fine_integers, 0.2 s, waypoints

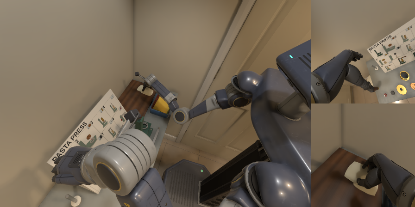R 604 -454 814, 29 -3 -96, -5 -100 1, 22, tips 15 21 125, 15 73 125, 7 43 74, -10 40 66, -21 39 59. L 537 293 1186, 0 0 -100, -100 0 0, 96, tips 15 12 123, 21 -106 124, 4 -106 125, -13 -107 122, -28 -104 102. Base. Camera 387 378 1603, 8 -66 -74, -96 -26 12
60418,-45435,81406,30876,-805,4657,2246,1501,2073,12459,1496,7296,12476,658,4343,7392,-979,4026,6612,-2089,3915,5939,53736,29277,118629,-22178,22175,-5,9600,1509,1202,12308,2107,-10566,12423,401,-10620,12530,-1251,-10689,12154,-2811,-10438,10221,0,0,0

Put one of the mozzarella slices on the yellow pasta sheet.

61517,-45517,82825,30860,-799,4675,2233,1523,2069,12448,1478,7224,12548,653,4340,7376,-983,4031,6616,-2138,3900,5931,53736,29307,118627,-22184,22181,-13,9600,1510,1203,12308,2107,-10566,12423,401,-10620,12530,-1251,-10689,12155,-2811,-10438,10221,-3,1,3
